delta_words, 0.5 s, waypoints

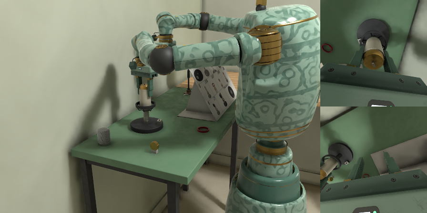R 20 308 1449, 0 100 0, 58 0 82, 53. L -75 370 1250, -1 100 0, -76 -1 65, 47. Base. Camera 528, -1 33 94, 100 3 0

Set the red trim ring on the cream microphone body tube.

R away 1 L down 2 away 1 tipaway 0 open 17 B500500500
